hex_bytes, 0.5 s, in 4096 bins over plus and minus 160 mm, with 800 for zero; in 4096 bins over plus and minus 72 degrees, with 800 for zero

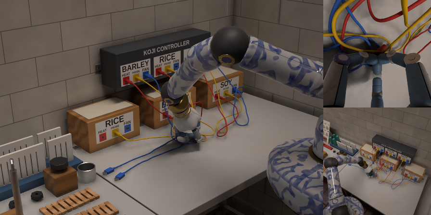R 106 723 1478, 31 83 46, 95 -28 -14, 0, tips 0 -7 134, 7 4 134, -7 4 134. Base. Camera 1548, -1 38 92, 100 1 0

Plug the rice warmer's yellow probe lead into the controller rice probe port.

8087E98567EC7F581CFFF8007B67FB82681F7FC7D4829808800800800
